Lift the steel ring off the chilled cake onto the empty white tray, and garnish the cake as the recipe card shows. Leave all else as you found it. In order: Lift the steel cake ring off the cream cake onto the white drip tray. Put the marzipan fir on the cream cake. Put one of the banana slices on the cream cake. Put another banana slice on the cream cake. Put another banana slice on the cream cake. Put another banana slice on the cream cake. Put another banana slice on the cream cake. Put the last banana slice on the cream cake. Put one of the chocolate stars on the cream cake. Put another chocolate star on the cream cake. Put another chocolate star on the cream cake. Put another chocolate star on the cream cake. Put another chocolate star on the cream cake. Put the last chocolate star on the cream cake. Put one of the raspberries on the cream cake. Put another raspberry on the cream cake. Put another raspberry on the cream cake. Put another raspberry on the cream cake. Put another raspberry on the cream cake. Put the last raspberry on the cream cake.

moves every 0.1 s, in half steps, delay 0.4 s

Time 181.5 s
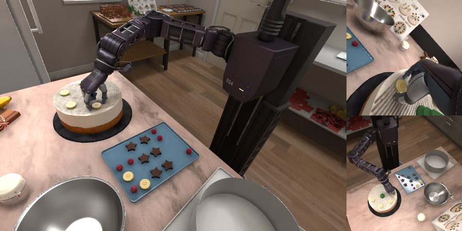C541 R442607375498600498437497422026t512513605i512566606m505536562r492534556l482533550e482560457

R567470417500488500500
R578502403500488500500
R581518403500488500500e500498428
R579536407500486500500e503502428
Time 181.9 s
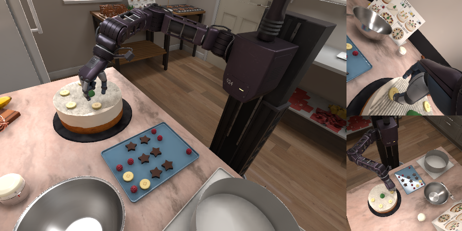C541 R444593372498600497438496421026t512513605i512566606m505536562r492534556l482533550e483554455

R578548408499486501500
R574558413499488501500
R572564414500488500500
R571566413499488499500
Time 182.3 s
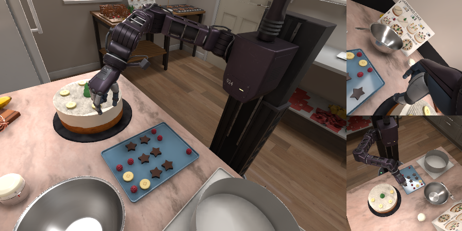C541 R459594353498600497445497416026t512513605i512566606m505536562r492534556l482533550e483552443

R571564413499488499500e523530416
R572562414499488501500
R568560421499490501500
R546540450500494500500
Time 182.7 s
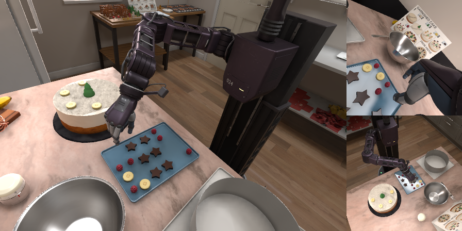C541 R474606335498600497453497412026t512513605i512566606m505536562r492534556l482533550e484556427

R520516480
hold
hold
R500498500
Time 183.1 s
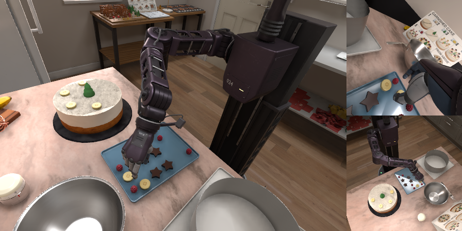C541 R487618319499600497460496409026t512513605i512566606m505536562r492534556l482533550e490563410

R503502497
R507520496
R511538494499498501500
R510548496
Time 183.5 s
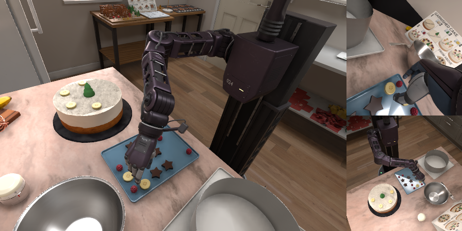C541 R488619318499600497460497408026t512513605i512566606m505536562r492534556l482533550e491564408

R506546497
R504534499
R503518500t500506500i500494500
hold
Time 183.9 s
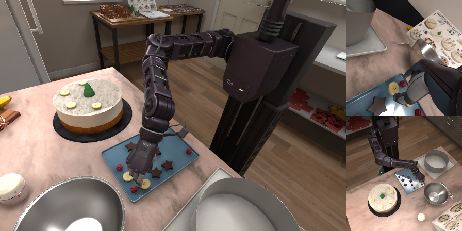C541 R489624317498600496461496408026t512513605i512566606m505536562r492534556l482533550e491567407

R501502501i500493500
Rt500505500i500493500
Rt500502499i500497499
Rt501503499i501496499m500500499r500500499l501500499
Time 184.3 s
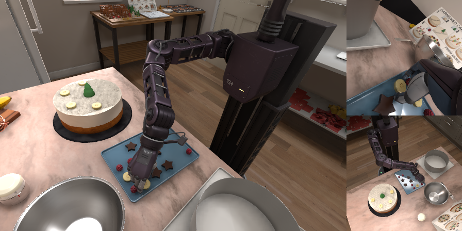C541 R489630317498600496461496408022t512515605i512563606m505536562r492534556l482533550e492571406

Rm500500498r500500498
Rl500501498
Rt500503499m500500498r500500498
hold
hold
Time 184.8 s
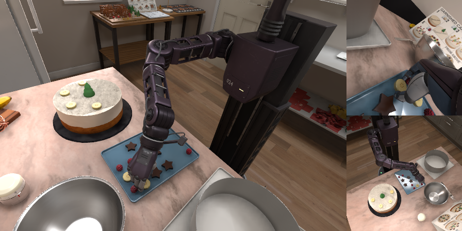C541 R489630317498600496461496408017t513518604i513559606m506536561r492534554l483533549e492572406

R503486500
R501466501500502500500
R496434513503508500500e495454511
R488408530503514500500e489432526
R474408558500520500500
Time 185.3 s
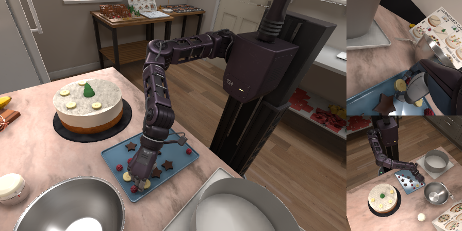C541 R489630317498600496461496408017t513518604i513559606m506536559r492534553l482534548e492571406

R462424583500522500500
R452436598500522500500
R451438600501522499500
R452438598500522500500e484460594
